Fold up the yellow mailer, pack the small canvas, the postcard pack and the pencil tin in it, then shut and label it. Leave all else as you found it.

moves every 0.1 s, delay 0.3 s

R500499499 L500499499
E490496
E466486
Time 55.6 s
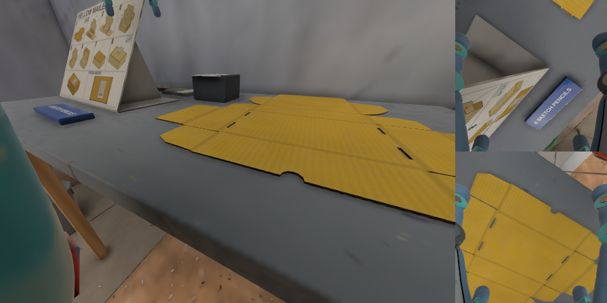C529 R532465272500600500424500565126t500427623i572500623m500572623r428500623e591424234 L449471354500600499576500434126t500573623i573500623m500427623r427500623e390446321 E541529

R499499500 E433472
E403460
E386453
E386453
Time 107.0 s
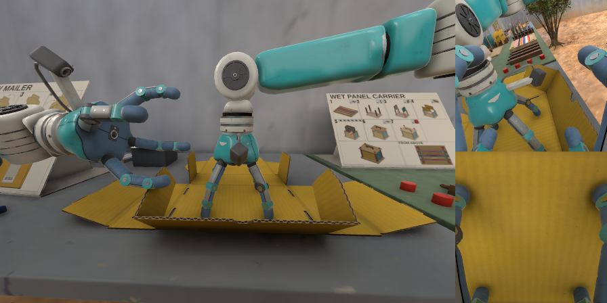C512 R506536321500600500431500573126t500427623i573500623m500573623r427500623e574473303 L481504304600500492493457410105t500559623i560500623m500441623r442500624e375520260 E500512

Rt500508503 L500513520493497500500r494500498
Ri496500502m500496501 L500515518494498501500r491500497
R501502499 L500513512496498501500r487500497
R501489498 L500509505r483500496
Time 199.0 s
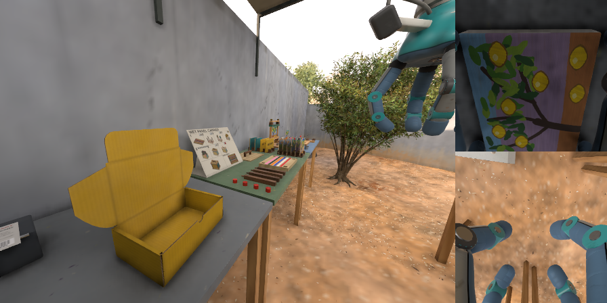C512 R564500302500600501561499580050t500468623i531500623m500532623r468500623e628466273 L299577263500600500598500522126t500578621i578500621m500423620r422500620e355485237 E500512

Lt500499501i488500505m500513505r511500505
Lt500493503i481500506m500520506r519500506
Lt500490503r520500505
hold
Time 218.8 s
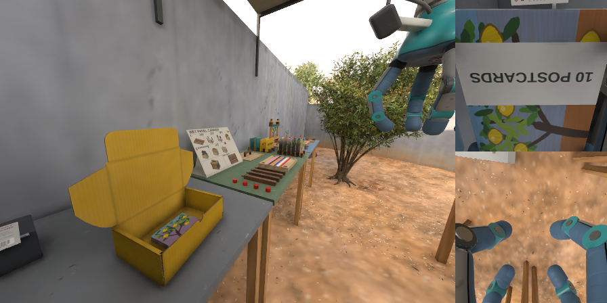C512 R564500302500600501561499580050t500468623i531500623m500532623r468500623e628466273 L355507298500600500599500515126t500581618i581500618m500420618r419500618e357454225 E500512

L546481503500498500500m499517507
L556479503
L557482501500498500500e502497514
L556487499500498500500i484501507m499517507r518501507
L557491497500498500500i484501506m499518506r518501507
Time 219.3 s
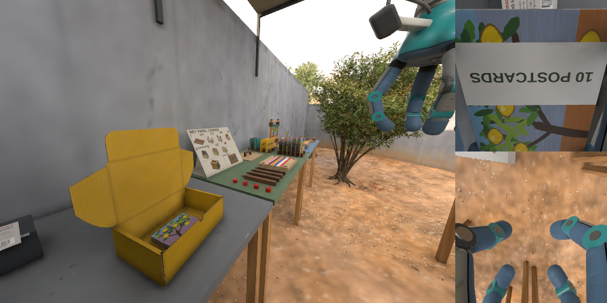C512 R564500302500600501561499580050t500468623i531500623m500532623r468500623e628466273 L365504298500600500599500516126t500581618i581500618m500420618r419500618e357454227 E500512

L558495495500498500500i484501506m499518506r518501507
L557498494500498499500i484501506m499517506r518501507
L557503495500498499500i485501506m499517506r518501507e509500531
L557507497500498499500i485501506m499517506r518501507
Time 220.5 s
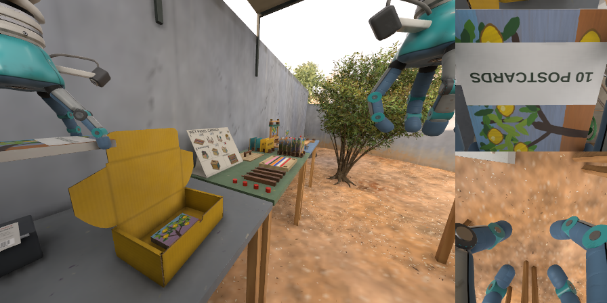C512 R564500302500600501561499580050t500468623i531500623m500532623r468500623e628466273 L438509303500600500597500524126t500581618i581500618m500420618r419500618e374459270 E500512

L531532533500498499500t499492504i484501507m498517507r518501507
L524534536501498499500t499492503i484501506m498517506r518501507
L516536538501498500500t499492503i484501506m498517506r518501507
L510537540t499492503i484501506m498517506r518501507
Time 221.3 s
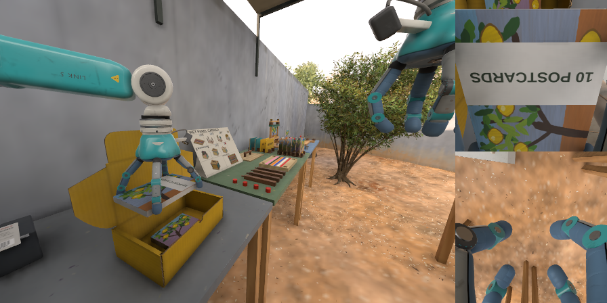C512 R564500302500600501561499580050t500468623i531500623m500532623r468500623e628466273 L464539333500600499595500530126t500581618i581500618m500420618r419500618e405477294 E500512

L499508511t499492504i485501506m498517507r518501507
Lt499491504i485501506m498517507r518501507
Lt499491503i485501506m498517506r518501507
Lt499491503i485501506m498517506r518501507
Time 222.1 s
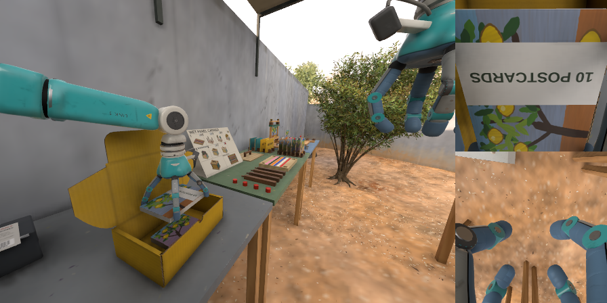C512 R564500302500600501561499580050t500468623i531500623m500532623r468500623e628466273 L465553348501600500595499532126t500581618i581500618m500420618r419500618e416486296 E500512

Lt499491504i485501506m498517507r518501507
Lt499491504i485501506m498517507r519501507
Lt499491504i485501506m498517507r519501507
Lt499491504i485501506m498517507r518501507
L499504499500499501500t499492504i485501506m498517507r518501507
L498513500500499502500t499492503i485501506m498518506r518501507
L498523501501500502500t499491503i485501506m498518506r518501507
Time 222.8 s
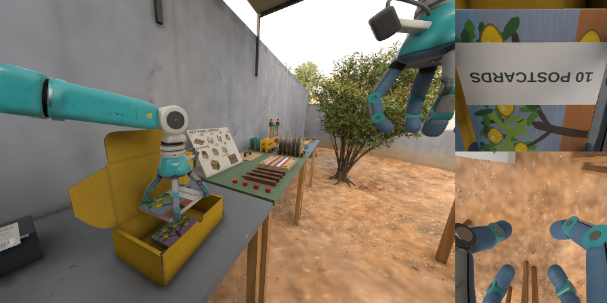C512 R564500302500600501561499580050t500468623i531500623m500532623r468500623e628466273 L465552348501600500595499532126t500581618i581500618m500420618r419500618e416486296 E500512

L499531500t499491504i485501506m498517506r518501507
L500531499t499492504i485501506m498517506r518501507
L500525499501500501500t499492504i485501506m498517506r518501507
L500519499t499491504i485501506m498517507r518501507
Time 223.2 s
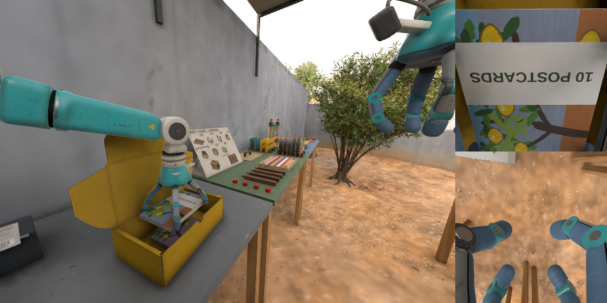C512 R564500302500600501561499580050t500468623i531500623m500532623r468500623e628466273 L464560348498600501594501533126t500580618i581500618m500420618r419500618e417489296 E500512

L500516499t499491504i485501506m498517507r518501507
L500511499500500500500t499496502i493501504m499508504r509501504
Lt500501500i500500501m500501500r500500501
Lt500502499i501500499m500499499r499500499
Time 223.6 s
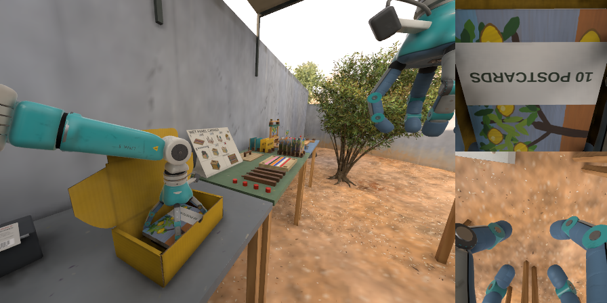C512 R564500302500600501561499580050t500468623i531500623m500532623r468500623e628466273 L464572348497600502594502533126t500581618i581500618m500420618r419500618e420496295 E500512

Lt500502498i502500498m500498498r498500498
Lt500503497i503500497m500497497r497500497
Lt500506495i506500496m500494496r495500496
Li506500496m500493495r495500496
Lt500503498i503500498m500496498r497500498
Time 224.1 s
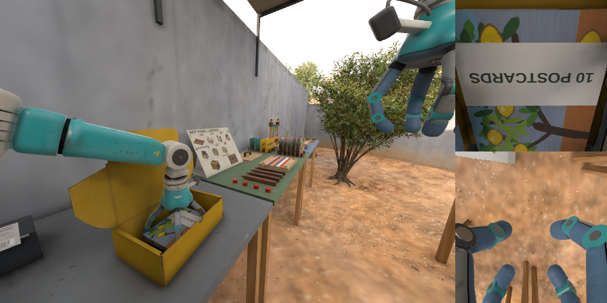C512 R564500302500600501561499580050t500468623i531500623m500532623r468500623e628466273 L464574348497600501594502533126t500584616i584500616m500417616r416500616e422497295 E500512

hold
hold
hold
hold
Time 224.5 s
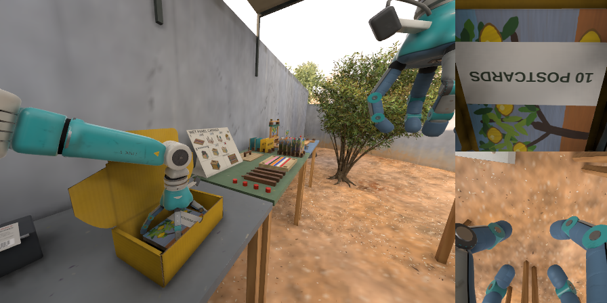C512 R564500302500600501561499580050t500468623i531500623m500532623r468500623e628466273 L464574348497600502594502533126t500589612i589500613m500411613r411500612e421497295 E500512

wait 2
L500492499
L500481499
L500468500
L499458500499500499500
L499453495499500498500t500493505i492500506m500508506r508500506
L499450487499500498500t500489508i488500508m500512508r512500508
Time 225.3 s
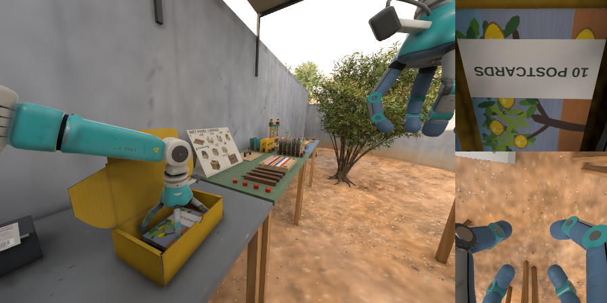C512 R564500302500600501561499580050t500468623i531500623m500532623r468500623e628466273 L464570348497600502594502533126t500589612i589500613m500411613r411500612e420495295 E500512

L500452474t500490507i487500508m500513508r512500508
L500457460500500499500t500490507i494500504m500507504r511500507
L496461452t500497502i495500503m500506503r504500503
L491461451t500498501i495500502m500504502r505500502
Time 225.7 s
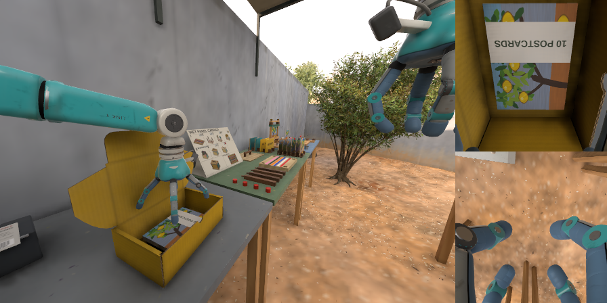C512 R564500302500600501561499580050t500468623i531500623m500532623r468500623e628466273 L464551346500600500594500533126t500583617i583500617m500416617r416500616e413485296 E500512

L484460453t500498501i496500502m500504502r503500501
L476460458t500500499i497500502m500501501r504500502
L469460463t500495502i490500504m500509503r510500504
L463461467t500499500i498500500m500503501r503500501e464474470
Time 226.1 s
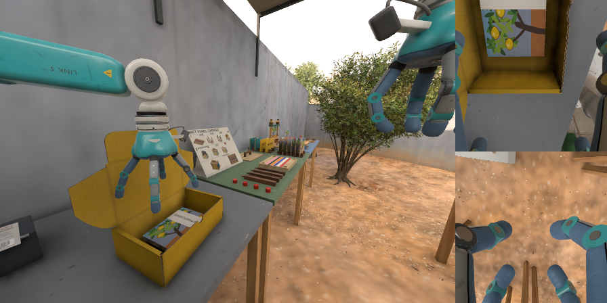C512 R564500302500600501561499580050t500468623i531500623m500532623r468500623e628466273 L462531324500600501595499533126t500575622i574500622m500426622r426500622e396471290 E500512

L460461470t500499501i501500499m500499500r498500499
L460461470
L460462471
L462464473499500501500
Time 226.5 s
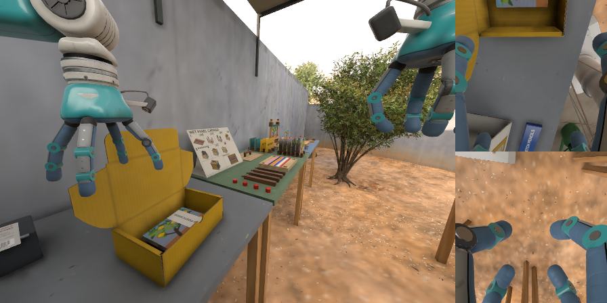C512 R564500302500600501561499580050t500468623i531500623m500532623r468500623e628466273 L450516310500600501594499533126t500572623i568500625m500431624r432500625e384463280 E500512

L468470477i501500500
L476477482
L486485489
L495493495
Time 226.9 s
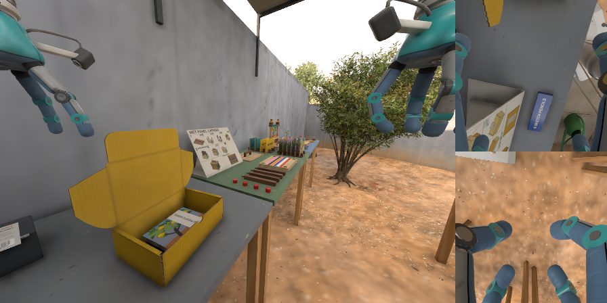C512 R564500302500600501561499580050t500468623i531500623m500532623r468500623e628466273 L432500297501600501594499533126t500573623i572500623m500427623r428500623e370455262 E500512

L499498499
hold
hold
hold
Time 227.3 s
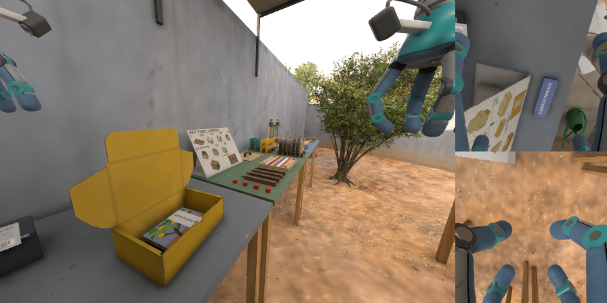C512 R564500302500600501561499580050t500468623i531500623m500532623r468500623e628466273 L426494292500600500594500533126t500573623i573500623m500427623r428500623e365452254 E500512

hold
B500500494
B501500483
B502500469
L501499499 B502499457
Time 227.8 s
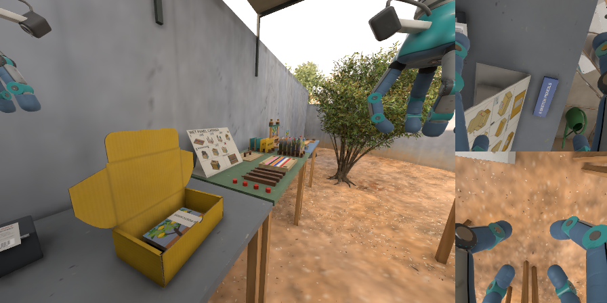C512 R564500302500600501561499580050t500468623i531500623m500532623r468500623e628466273 L425494292500600500594500533126t500573623i573500623m500427623r428500623e365452254 E500512

R501499499 B502498448
R501499500 L501499501 B503496439
R501499500 B503495433
B503493431
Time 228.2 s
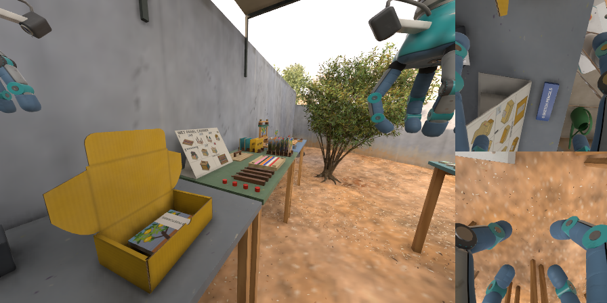C512 R564500302500600501561499580050t500468623i531500623m500532623r468500623e628466274 L425494292500600500594500533126t500573623i573500623m500427623r428500623e365452254 E500512

R500499499 L500499500 B503491429
B504488431
B503486435
B502484442
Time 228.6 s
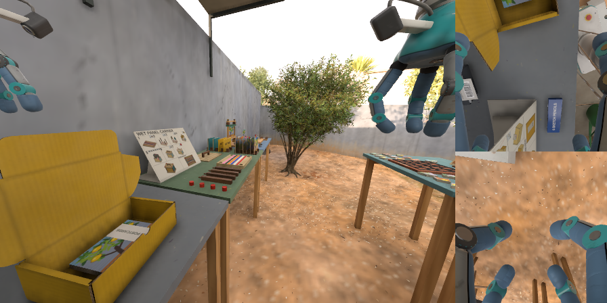C512 R565500302500600501561499580050t500468623i531500623m500532623r468500623e630466270 L426494292500600500594500533126t500573623i573500623m500427623r428500623e367452259 E500512

B500481449
B499479454
B499477461
L500499499 B498476467
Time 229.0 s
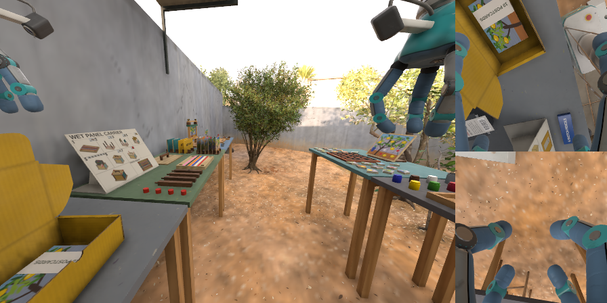C512 R565500302500600501561499580050t500468623i531500623m500532623r468500623e628466273 L426494292500600500594500533126t500573623i573500623m500427623r428500623e366452254 E500512

R500499501 B498474479
B498474484
B502473493
B511472497
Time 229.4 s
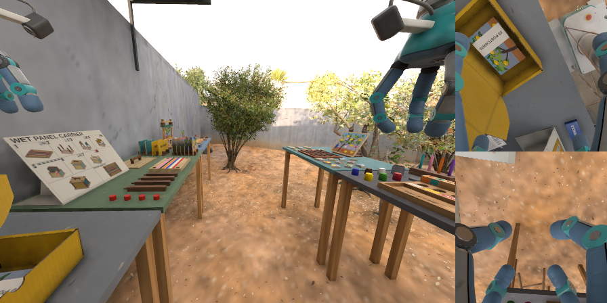C512 R565500302500600501561499580050t500468623i531500623m500532623r468500623e628466273 L426494292500600500595500533126t500573623i573500623m500427623r428500623e365452254 E500512

R501500502 B521473511
L499500504 B531474524
R497499502 B540475527
B548476530
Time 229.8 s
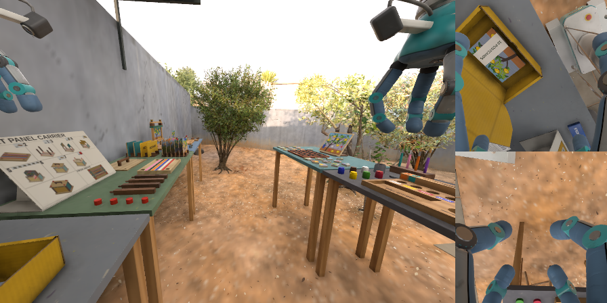C512 R565500302500600502561499580050t500468623i531500623m500532623r468500623e628466274 L426493292500600500595500533126t500573623i573500623m500427623r428500623e366452255 E500512

L501499500 B555477533
B561479536
B565481538
B567483538
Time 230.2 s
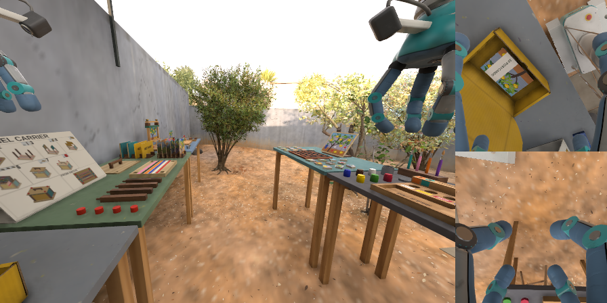C512 R564500302500600501561499580050t500468623i531500623m500532623r468500623e628466277 L426493292500600500594500533126t500573623i573500623m500427623r428500623e365452257 E500512

B568485538
B569487539
B567489539
R499499500 B563490537
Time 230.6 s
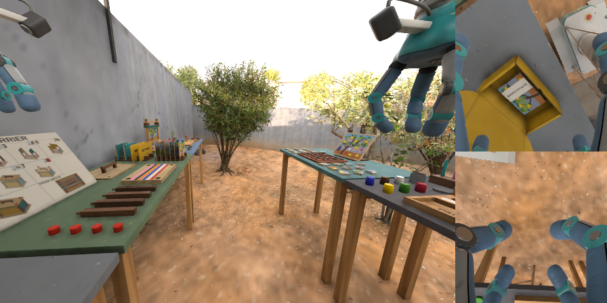C512 R564500302500600501561499580050t500468623i531500623m500532623r468500623e628466277 L425494292500600500594500533126t500573623i573500623m500427623r428500623e365452257 E500512

B558492536
B551493536
B544494535
B536495532
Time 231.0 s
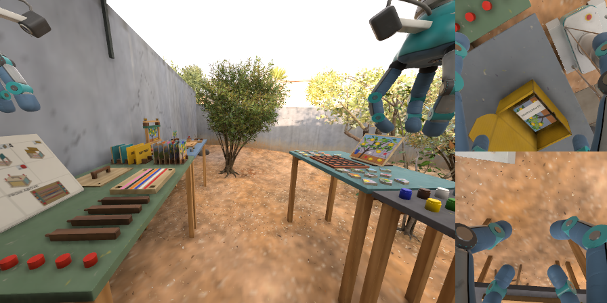C512 R564500302500600501561499580050t500468623i531500623m500532623r468500623e628466276 L425494292500600500594500533126t500573623i573500623m500427623r428500623e365452256 E500512

B527496530
R500498497 B517496526
hold
B501498513
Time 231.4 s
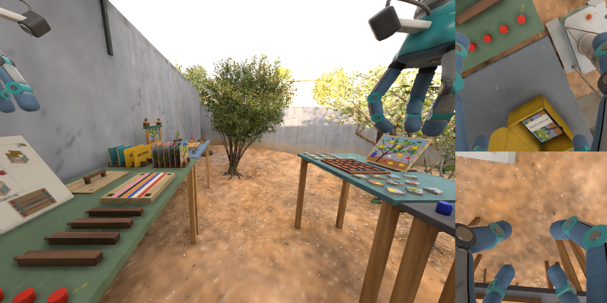C512 R564500302500600501561499580050t500468623i531500623m500532623r468500623e628466273 L425494292500600500594500533126t500573623i573500623m500427623r428500623e365452253 E500512

B499499511
R501499499 B499499515
B499500521
R499499499 L499499499 B498500527
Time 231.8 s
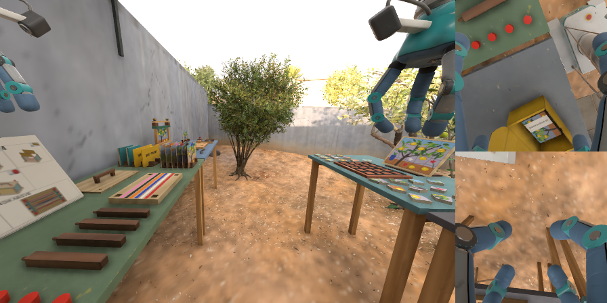C512 R564500302500600501561499580050t500468623i531500623m500532623r468500623e628466273 L425494292500600500594500533126t500573623i573500623m500427623r428500623e365452254 E500512

B498501532
B498503537
B498504543
R500499501 B498505549
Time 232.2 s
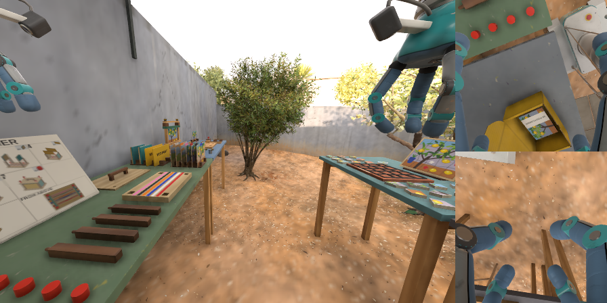C512 R564500302500600501561499580050t500468623i531500623m500532623r468500623e628466273 L425494292500600500594500533126t500573623i573500623m500427623r428500623e365452254 E500512

B498506554
B497508560
R499499500 L499499499 B497509565
B497511570
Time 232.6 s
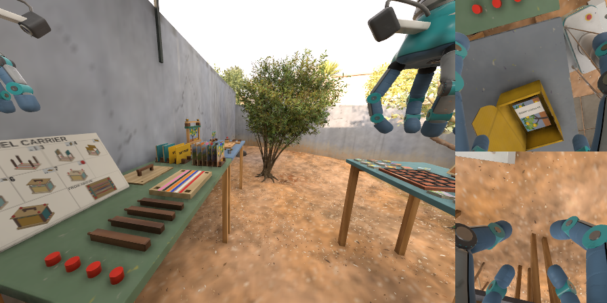C512 R564500302500600501561499580050t500468623i531500623m500532623r468500623e628466274 L425494292500600500594500533126t500573623i573500623m500427623r428500623e365452254 E500512

B497513573
B497515578
B498517584
B499519588
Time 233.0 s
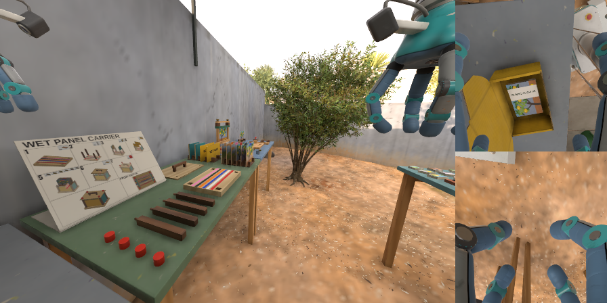C512 R564500302500600501561499580050t500468623i531500623m500532623r468500623e627466274 L425494292500600500594500533126t500573623i573500623m500427623r428500623e365452254 E500512

B500521587
B500523586
R500499500 B499526581
L500499500 B498528578
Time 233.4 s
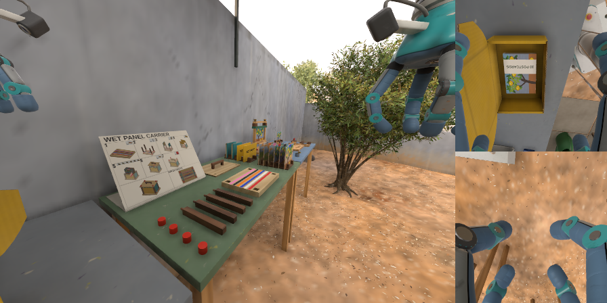C512 R564500302500600501561499580050t500468623i531500623m500532623r468500623e627467274 L425494292500600500594500533126t500573623i573500623m500427623r428500623e365452254 E500512

B498531581
L499499500 B498533584
B498536578
B498538571
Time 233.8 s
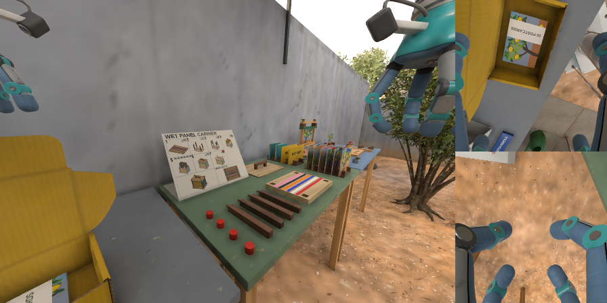C512 R564500302500600501561499580050t500468623i531500623m500532623r468500623e627466274 L425494292500600500595500533126t500573623i573500623m500427623r428500623e365452254 E500512

B497541568
B497544566
B496546569
B497548566
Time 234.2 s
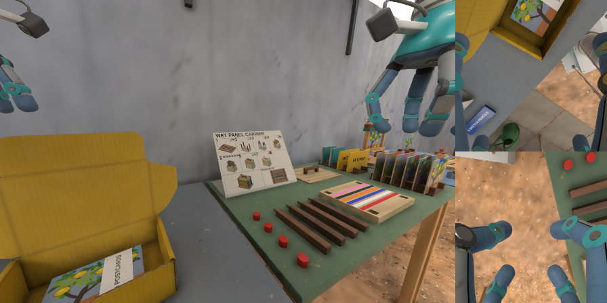C512 R564500302500600501561499580050t500468623i531500623m500532623r468500623e627466274 L425494292500600500595500533126t500573623i573500623m500427623r428500623e365452253 E500512

B497551557
R500499500 B497553548
B496556539
R500499499 B495558534
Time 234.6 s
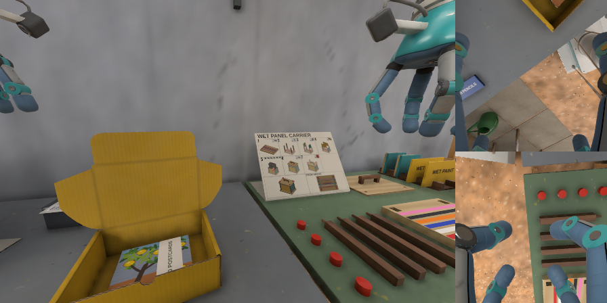C512 R564500302500600501561499580050t500468623i531500623m500532623r468500623e627466274 L425494292500600500594500533126t500573623i573500623m500427623r428500623e365452253 E500512

B495559538
B494561545
B495563537
B496564537
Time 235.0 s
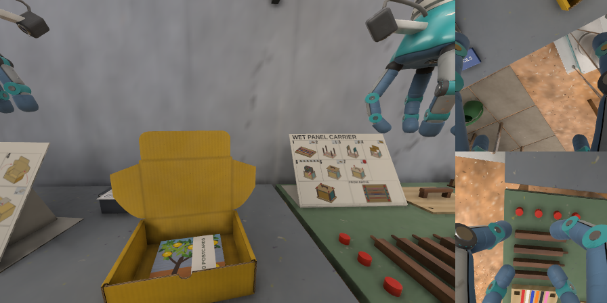C512 R564500302500600501561499580050t500468623i531500623m500532623r468500623e627466273 L425494292500600500595500533126t500573623i573500623m500427623r428500623e365452253 E500512

B497564543
B499566532
B501567520
L502498500 B502568520
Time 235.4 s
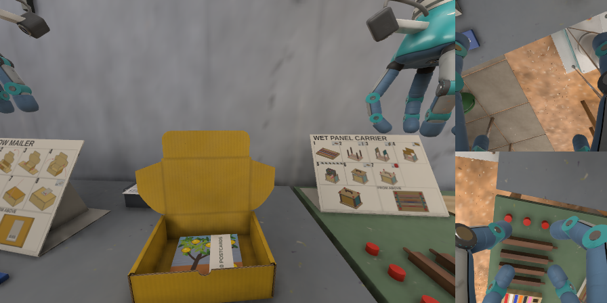C512 R564500302500600501561499580050t500468623i531500623m500532623r468500623e626467275 L425494292500600500594500533126t500573623i573500623m500427623r428500623e364452252 E500512

hold
hold
hold
hold
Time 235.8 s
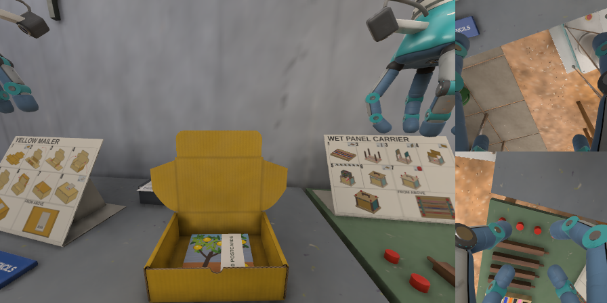C512 R564500302500600501561499580050t500468623i531500623m500532623r468500623e627466275 L425494292500600500595500533126t500573623i573500623m500427623r428500623e365452252 E500512

R502499499 L502499500
hold
hold
hold
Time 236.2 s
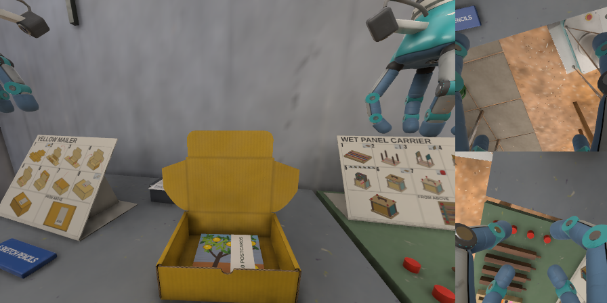C512 R564500302500600501561499580050t500468623i531500623m500532623r468500623e627466273 L425494292500600500594500533126t500573623i573500623m500427623r428500623e365452253 E500512

L498499500
hold
B499500494
R503502498e501504499 L503502500e501507504
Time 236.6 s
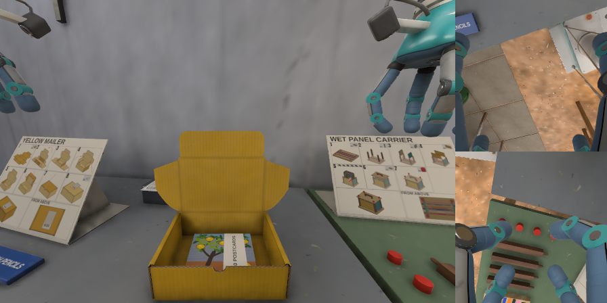C512 R564500302500600501561499580050t500468623i531500623m500532623r468500623e627466274 L425494292500600500594500533126t500573623i573500623m500427623r428500623e365452254 E500512

R499507494e500512501 L499506495e499517504
R502513498500501500500e503517498 L502515502500501500500e501525509
R503523505e502522499 L504522510499501500500e501530509
R500526502e501525501 L500524503e499532505
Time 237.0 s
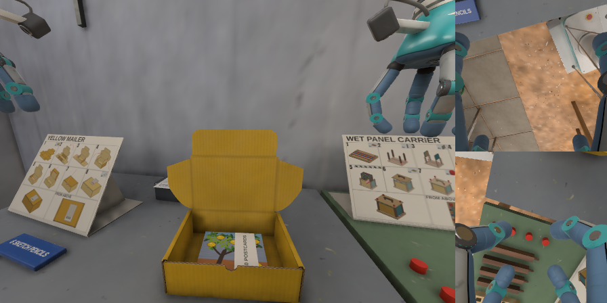C512 R564500302500600501560499580050t500468623i531500623m500532623r468500623e627467274 L425494292500600500594500533126t500573623i573500623m500427623r428500623e365453254 E500512

R496523496e499525503 L496523494e497531501
R497521497e498525504 L496522493501499500500e497528499
R499519502500499500500e498523504 L498520499e498525500
R499518503e499520503 L499518501e499523502
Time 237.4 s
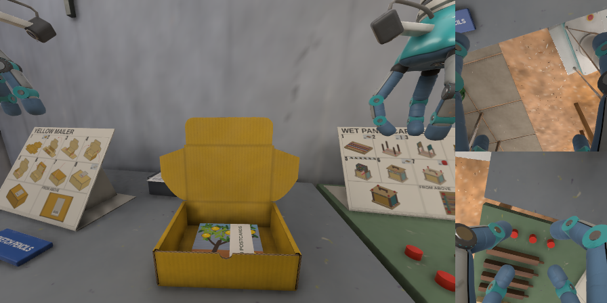C512 R564502301500600501561500579050t500468623i531500623m500532623r468500623e628469274 L425495293500600499595500532126t500573623i573500623m500427623r428500623e365459257 E500512

R498515500e499517502 L500515498e500521503
R499516498e500519502 L500516497e500521502
R500518499e500521502 L500518499e500524503
R500519500e501521502 L500519500e500525504
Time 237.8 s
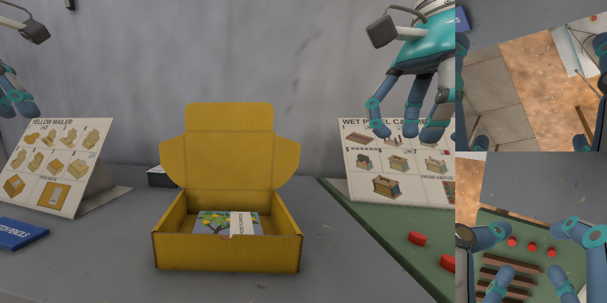C512 R564502302500600501560500580050t500468623i531500623m500532623r468500623e628470275 L425496292500600500595500533126t500573623i573500623m500427623r428500623e364461257 E500512

R500516499e501519501 L500516499e500522503
R500518498e501520501 L500518499e500523503
R500518499e500521502 L500518499e500525504
R500517500e500520502 L500518499e500525504
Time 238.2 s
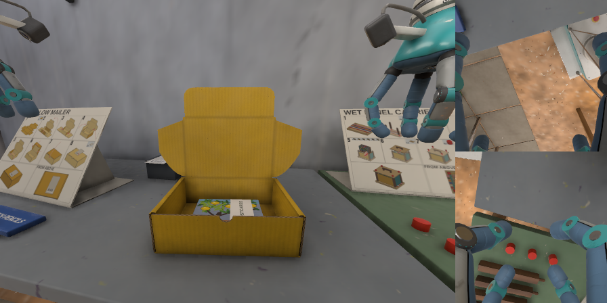C512 R563502302500600501560500580050t500468623i531500623m500532623r468500623e628470276 L425495292500600500595500533126t500573623i573500623m500427623r428500623e364463258 E500512

R500516499e500520502 L500516499e500526505
R500512499e500518503 L500512499e501524506
R500506499e500511502 L500506499e501517505
Le502508504
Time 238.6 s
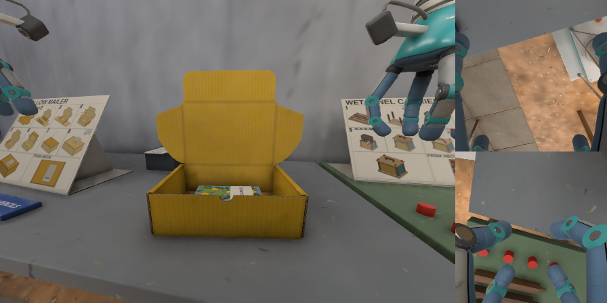C512 R563501301500600501560500580050t500468623i531500623m500532623r468500623e628469276 L425495292500600500595500532126t500573623i573500623m500427623r428500623e364463259 E500512

hold
hold
hold
hold
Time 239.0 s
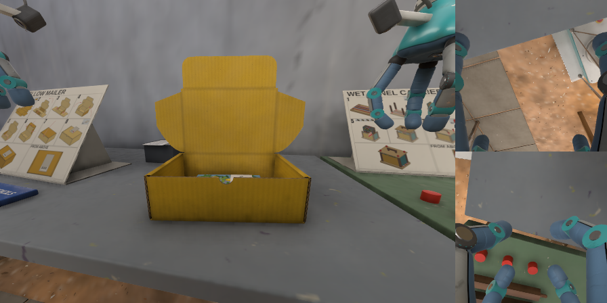C512 R563499301500600501560500580050t500468623i531500623m500532623r468500623e628467277 L425492291500600500595500532126t500573623i573500623m500427623r428500623e364464261 E500512

R495496504501489499500e495492504 L491505505500491500500t500495500i495500500m500506500r505500500e496493489
R490491509502477497500e490482507 L482511511500482499500e491492480
R484487513503466496500e484474510 L472516518500473499500t500495500i495500500r505500500e490498479
R480486517504458495500e480472511 L466521523500466499500t500496500i496500500m500504500r504500500e491502481
